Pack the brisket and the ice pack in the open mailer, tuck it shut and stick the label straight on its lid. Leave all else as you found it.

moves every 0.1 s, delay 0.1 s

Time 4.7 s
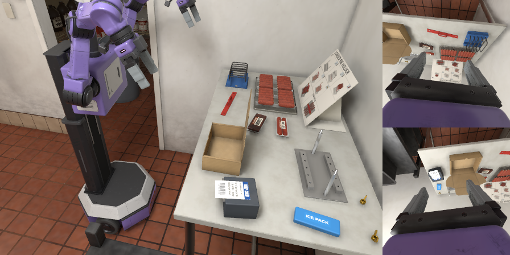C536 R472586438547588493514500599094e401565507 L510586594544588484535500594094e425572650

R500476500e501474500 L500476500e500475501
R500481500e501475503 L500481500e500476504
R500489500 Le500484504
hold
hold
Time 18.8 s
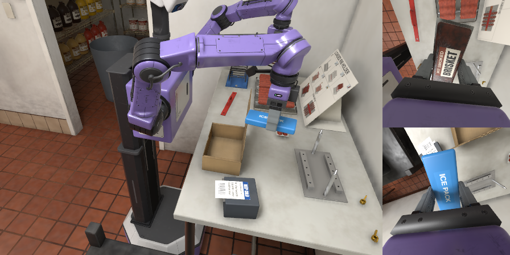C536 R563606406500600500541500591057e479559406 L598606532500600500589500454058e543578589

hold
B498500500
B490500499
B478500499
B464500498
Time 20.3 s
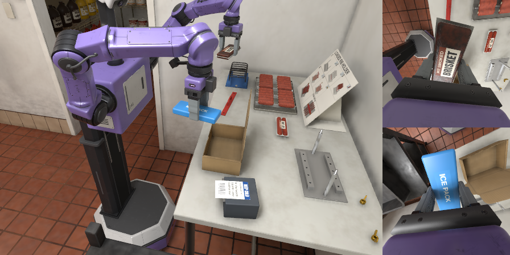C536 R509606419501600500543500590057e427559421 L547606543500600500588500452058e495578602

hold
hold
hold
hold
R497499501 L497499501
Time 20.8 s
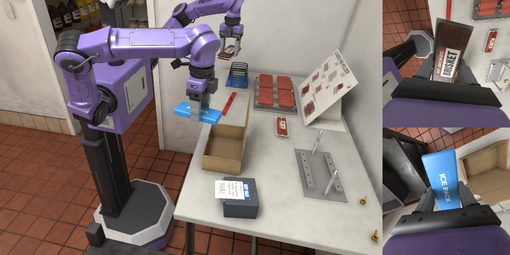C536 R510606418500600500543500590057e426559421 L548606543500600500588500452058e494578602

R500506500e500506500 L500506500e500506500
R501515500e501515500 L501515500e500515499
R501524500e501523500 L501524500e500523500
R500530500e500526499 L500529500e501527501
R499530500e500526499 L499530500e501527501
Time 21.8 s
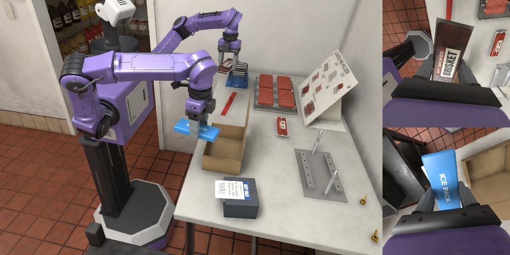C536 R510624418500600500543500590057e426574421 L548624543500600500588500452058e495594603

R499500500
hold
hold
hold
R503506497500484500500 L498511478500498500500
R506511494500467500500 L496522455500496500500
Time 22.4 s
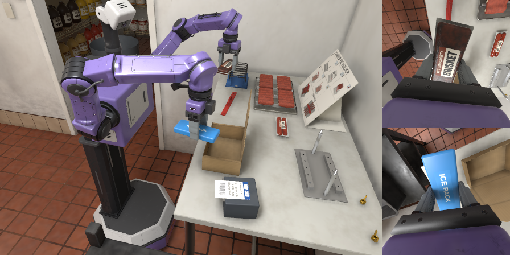C536 R510624418500600500543500590057e426577421 L548624543500600500588500452058e495596602

R509516490500455500500 L494530437500494500500
R510518487500452500500 L495532431500494500500e518499462
R509518488500452500500 L494532431500494500500e518501458
R509517491500451500500 L494532433499494500500e518503455
R509516492500451500500 L494532434499493499500e515504452
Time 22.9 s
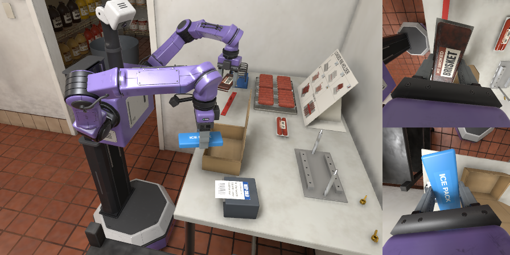C536 R513631415500600500485500599057e430583412 L546636519499600501591501458058e501595588

R509517491500451499500 L494532433499493499500
R509518490500452499500e510524478 L494532432499493499500
R509518490500452499500e511524479 L494532432499494500500
R509517490500451500500e512524482 L494532432499494500500
R509515491500454500500 L494533434499494499500
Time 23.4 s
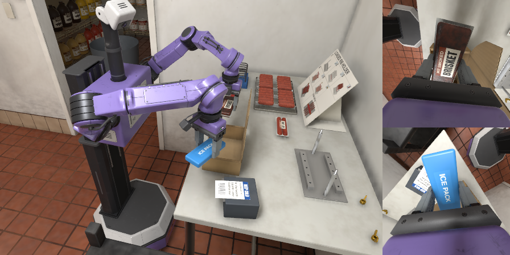C536 R517638411500600500422500563057e434593402 L543650490499600501595501468058e506597565

R506511494500468500500 L495535441499494499500
R503505497500484500500 L495539450499495499500
L496543464499496499500
L497548477e505524479
L499550489e509524490
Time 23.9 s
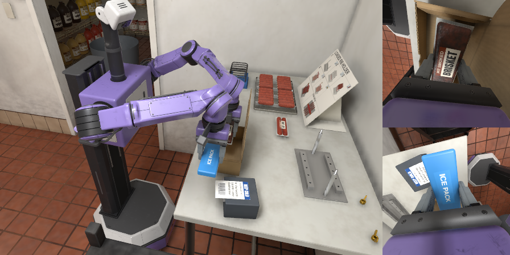C536 R520643408500600500403499524057e437599398 L541666466500600500597501475058e506606542

L500550496
L500540499
L500529501500500500500
R499499501500499499500 L499516501
L499508501500500500516
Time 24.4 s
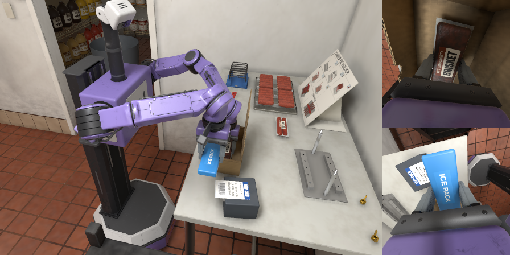C536 R520643408499600500403499524057e437599398 L541685463500600500597500476058e509615540

hold
R499499500500500500500 L500501500
hold
L500499500
L500490500
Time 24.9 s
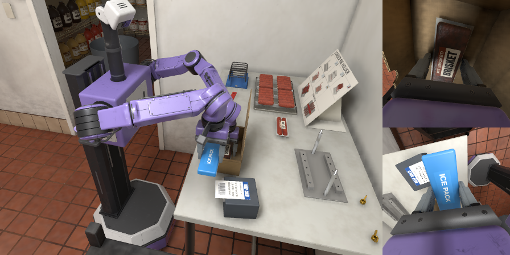C536 R520643408500600500403500524057e437599398 L541687463500600500597500476074e509615539

L500477501
L500457502
L499441507499500500490
L499436519498500501500e495472524
L499439533496500501478e498470541
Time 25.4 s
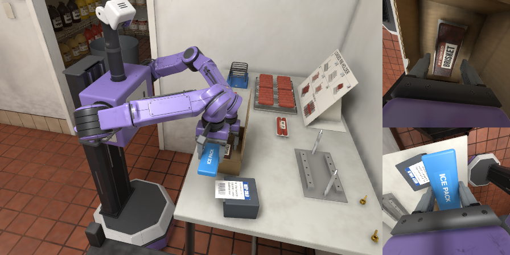C536 R520643408500600500403500524057e437599398 L541675464500600499597500476074e507610541

L500445547495500502500e500472555
L500449555494500502494e498474563
L501454560494500502500e496480566
L503458562494500502495
L505462564493500503500
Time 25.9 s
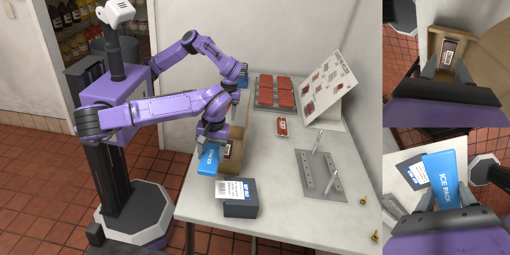C536 R520643408500600500403500524057e437599398 L541651483499600492597499476046e507598563

L507465567494500503496
L507467568494500503500e487503560
L507469565494500502500
L505479546
L502490524
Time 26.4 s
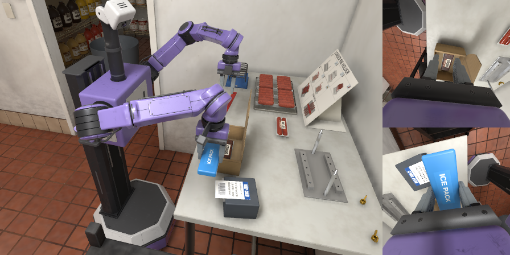C536 R520643408500600500403500524057e437599398 L544635511496598481597500477037e502597590

hold
L500500500
hold
R501500504
R508506522
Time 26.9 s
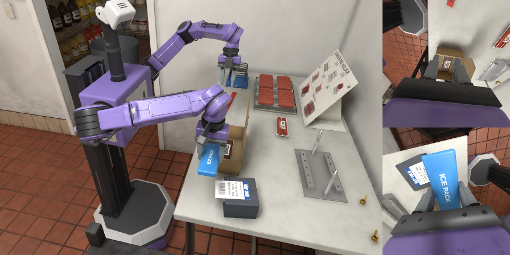C536 R520643408500600500403500524057e437599398 L545633516495598480597500476037e500597595

R515514542
R521520556e527496519
R523521562e530498522
R523522563e532499524
R522521563e533499528
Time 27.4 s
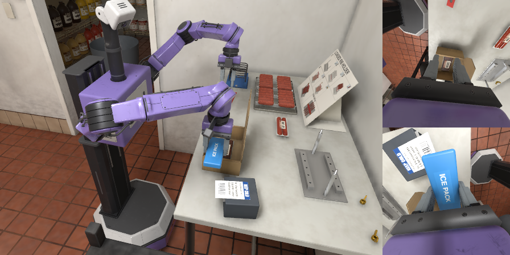C536 R526649424500600500403500524057e445597404 L545633517495598480597500476037e500597595

R522522563e534501531
R522522563e534503534
R522524560e533506534
R520526555e530508533
R515532543e525512525
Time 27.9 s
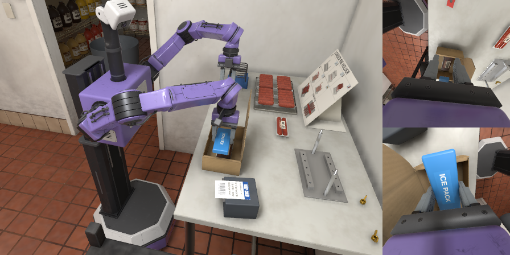C536 R536658451499600500403499524057e460598417 L545633517495598480597500476037e500597595

R510537530e520514516
R505542516e515516506
R502542506
R500535501
R500524499
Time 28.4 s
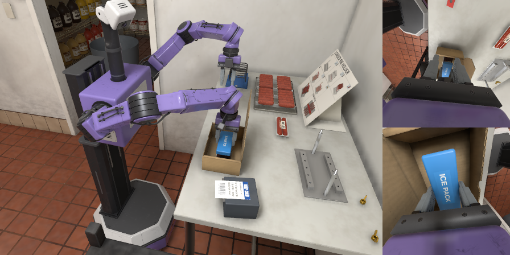C536 R541675464500600500403500523057e468604424 L545633517495598480597500476037e500597595

R500513500
R500507500500500500517
hold
hold
hold
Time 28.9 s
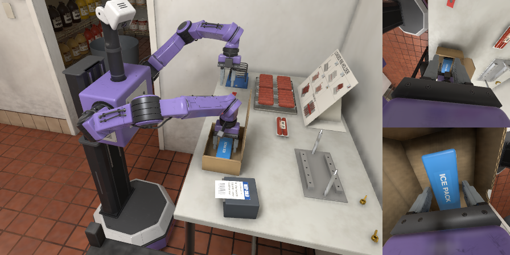C536 R541681464500600500403500524074e470606423 L545633517495598480597500476037e500597595

R499498500 L504500497
R499490500 L522499482
R499479499500500500496 L543498465
R499466494 L555498455
R498457489501500500500 L557499453
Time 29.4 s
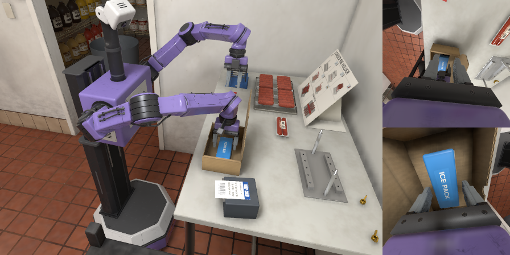C536 R540677464500600500403500524074e469605424 L554632510494598480597501476037e503597587

R494451480502500500500e483486487 L545500462
R489450467504500499500 L526500477
R484451455505500499500
R482452448506500499479
R482453446506500499469
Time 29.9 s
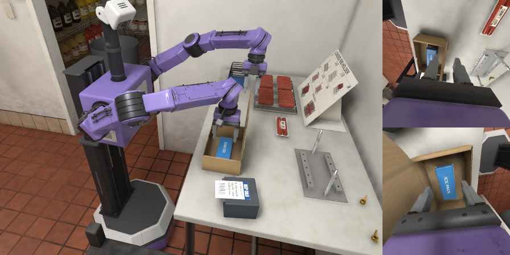C536 R537657451502600505403500524055e460599417 L568632498494598480597501476037e509602560

R485454446506500499500
R495457448506500499497
R511462454506500499500e502506496
R525470462506500499500
R535480472505500500500
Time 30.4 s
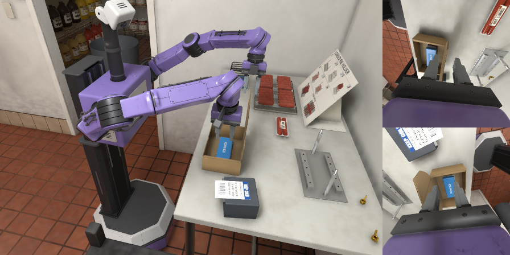C536 R534638429504599515403501524036e450597407 L568632497495598480597500476037e509602560

R538486480504500500500
R538489485503500499500
R528493490
R515497495
hold
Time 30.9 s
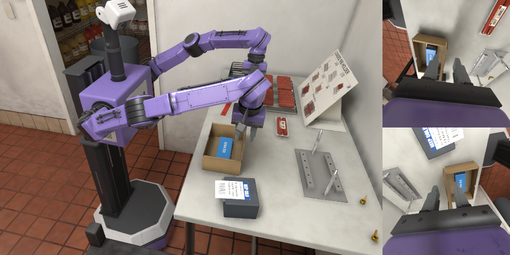C536 R549632421505598520403500523036e466604419 L568632498495598480597500477037e509602560

hold
hold
R500511502 L499511497
R500523505 L499523495e506507509
R500533506 L499533493
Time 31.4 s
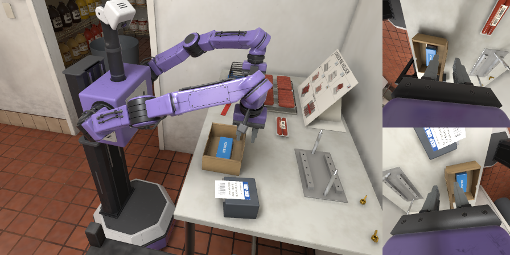C536 R549634421505598520403500524036e468605421 L568634497495598480597500476037e509602561

R501534507 L498533493
R501526505 L499526494
R501516504500500500464 L499515497499500500464
L499507499
hold
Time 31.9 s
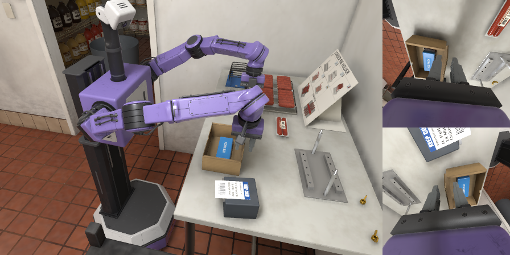C536 R550645423505598520403500524018e464606415 L567645495495598480597500476010e511605564

hold
R499500500500502500500 L499501500500499500500
R496500501500511500500 L496501500500489501500
R492500503500522500500 L492501501500478501500
R490500505500530500500e477486486 L489501500500470501500
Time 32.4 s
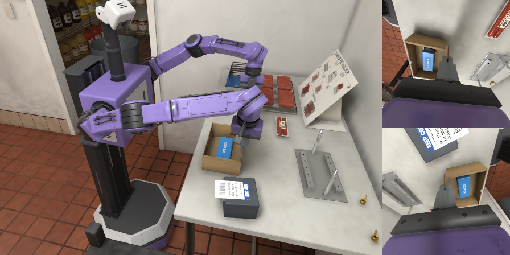C536 R549645424506598520405500531002e463605414 L566645495497598479599500483002e511605566

R489500506501533500500 L488501499500467501500
R491500507501534500500 L488501498500466501500
R492500508501534500500 L488501497500466501500e487483505
R492500509501534500500 L488501496501466501500e487484501
R493500510500534500500 L489501495501467501500
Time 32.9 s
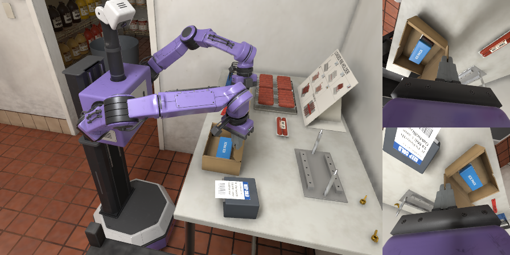C536 R544645426515598514431500572002e454598410 L561645494508598480595499532002e506597571

R494500510500534500500 L489501494501467501500
R495500511500533500500 L490501493500466501500
R496500511500533500500 L491501491500466501500
R497500511500533501500e496485517 L492501491500466501500
R499500512500534501500 L493501490500467502500
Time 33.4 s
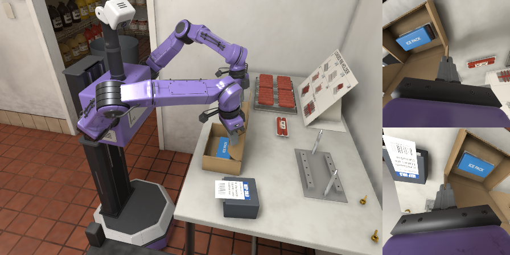C536 R542645431521598505475500597002e448590414 L557645492516598486567500574002e499589568

R500500512500534501500 L494501489500467501500
R501500512500534500500 L495501489500467501500e488494474
R501500511500533500500 L495501489500467500500e489496474
R500501510500528497500 L494502490499471498500e487495480
R497502508499523494500 L493503493498477495500e483490486
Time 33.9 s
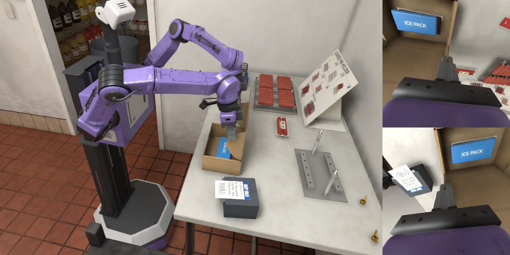C536 R542645437520598495525500597002e448584425 L554645487521598495523500597002e493585557

R492505506498515489500 L489506497496486490500e476484498
R487507505497507484500 L486508500495493485500e470480506
R484509504496502482500 L484510502495498482500
R483510503496500481500 L483512503495500481500
R484511503495500481500 L484512504495500481500
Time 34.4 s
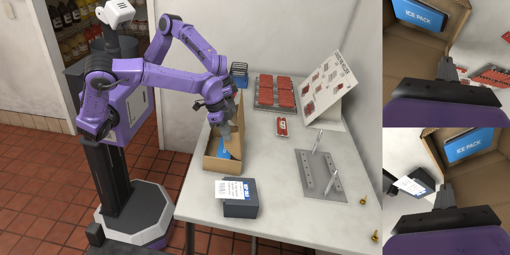C536 R538648439539591487540496592002e438577430 L549648486541591494507503600002e482578556

R484512503495501482500e470488510 L484513504495500481500e461485497
R484513503495501482500e477496493 L485514505495500482500e464489494
R485514503496501482500e484503477 L486515505496500482500e471493494
R488516502496500482500e490506475 L488516504496499481500e480496495
R489516502496500482500e496506479 L488517504495499481500e491499496
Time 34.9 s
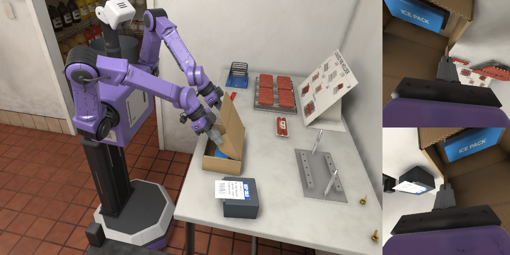C536 R531654441564574480538492592002e426573431 L543653488565575488509508599002e466572555

R490517502496501482500e503507481 L489517504495499481500e495501492
R491516503497501483500e509511478 L490517504495500482528e495502486
R494511502499501488500 L493512502496500488500e497502488
Le499502492
hold
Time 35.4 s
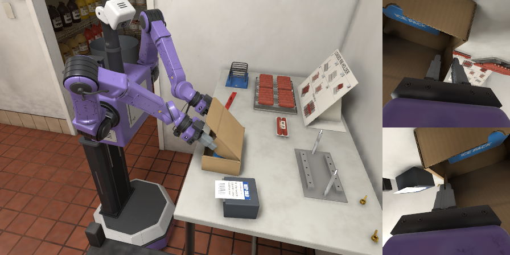C536 R528659442580555476536488593002e427576422 L539660489582555483512512599030e462572551

L498499501
L489492505499500501500e507497521
L481485510497500504500e514495544
L483483519488502513500e526498577
L491485527479505524500
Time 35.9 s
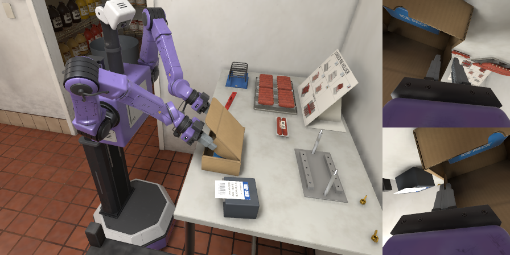C536 R528660442581554476535488593002e427577422 L535657491580557482512515598030e464571556

L497488530472507532500
L499489527468508536503e541551620
L498489518466508538500e547577610
L499488511466508538503e548596593
L500486508466508538500e538597569
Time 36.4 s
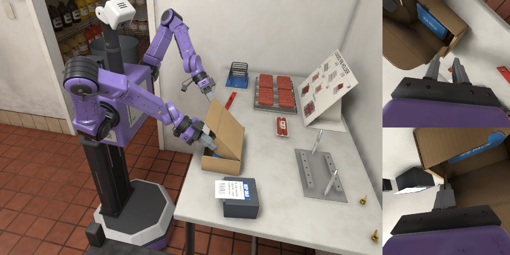C536 R527660442580554476536487593002e427577421 L533651501544572447502558581036e480585603

L500485506467508538500
R500501500 L500483503467508538500
L500481499466508537503
R501501501 L501479496465507537500
R500501500 L502478494465507538500
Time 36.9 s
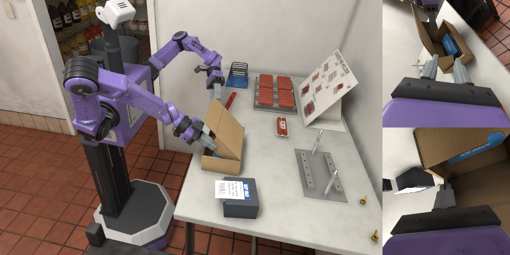C536 R527660442580554476536487593002e427577421 L532645502499550413468582548039e492618623

L503477494466508538500
L504478494467507536500
L504484497476505525500
L503491498
hold
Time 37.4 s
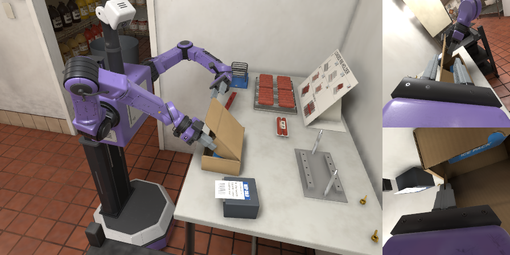C536 R527660442580554476536488593002e427577422 L533636500476503403433572518039e497631622

L501499499498500501500
L501500500
hold
L499500498
L496498488501500501500
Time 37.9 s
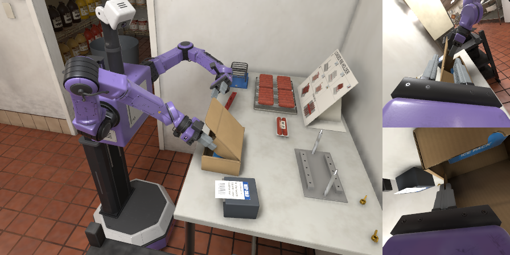C536 R527660442580554476536488593002e427577422 L533636500476500403431571517039e498632622

L494496475501500502500
L492496465
L491498462
L493500470
L496500482500499501461
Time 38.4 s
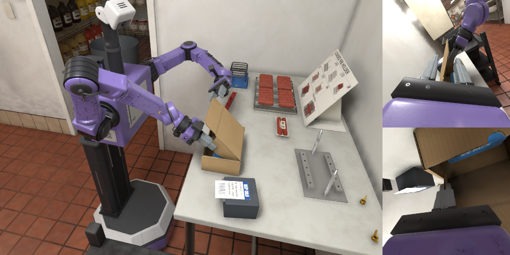C536 R527660442580554476536488593002e427577422 L530635488476500403430569517039e503629616

L499500492
hold
L500500499500500500500
R501501501500499500528 Le501504500
hold
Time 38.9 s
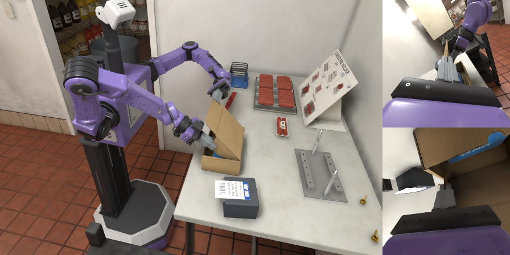C536 R527660442580554476536487592002e427577421 L529635485476500403429569518002e505629614

hold
R500500500
R498499500
R488492500501500501500e483503489
R478485498503498502500e469515464
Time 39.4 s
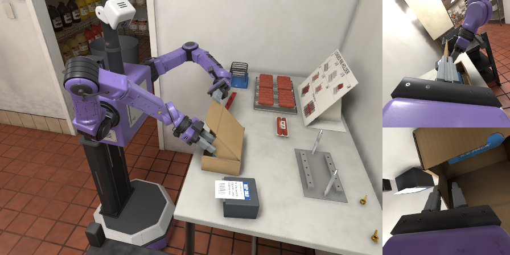C536 R527660442581555477535488593030e427577421 L530635485476500403430569517002e505630614

R476483491510495504500e457541431
R481487483516490507500e454571411
R487491477522487509493e457593413 L500501499499500499500
R494493476527483511500e467606428 L498504500497500490500
R500493478533479513489e481599450 L494508501494500478500
